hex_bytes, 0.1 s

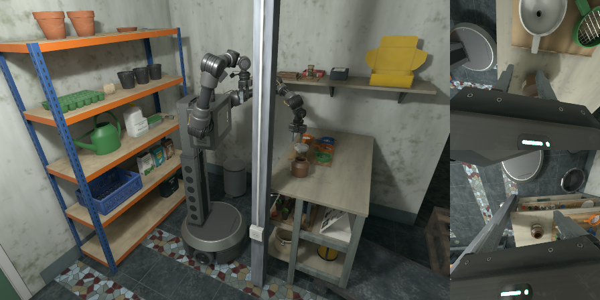R 101 465 1546, 0 100 0, 32 0 95, 110. L 462 800 1615, -1 100 0, 85 1 -52, 46. Base. Camera 969, -2 47 88, 100 4 0

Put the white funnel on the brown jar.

8008008008008008000008808438767F87F47AE956800800800
